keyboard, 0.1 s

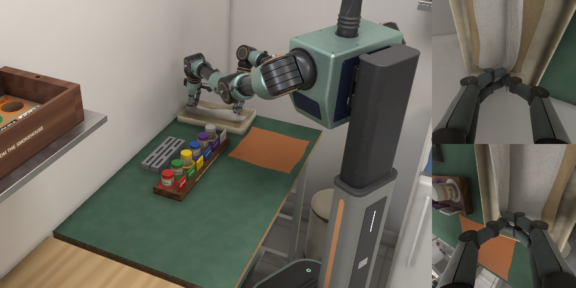R 102 1039 1892, -18 89 -42, 27 45 85, 0, tips 0 -4 142, 12 6 145, -12 4 144. L -80 1040 1943, -5 94 34, -31 30 -90, 0, tips 0 4 142, 12 -5 145, -12 -6 145. Base. Camera 1106, 1 54 84, 100 -2 0

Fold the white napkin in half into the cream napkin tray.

R> f4 s2 k1 L> a1 f3 s1 k1
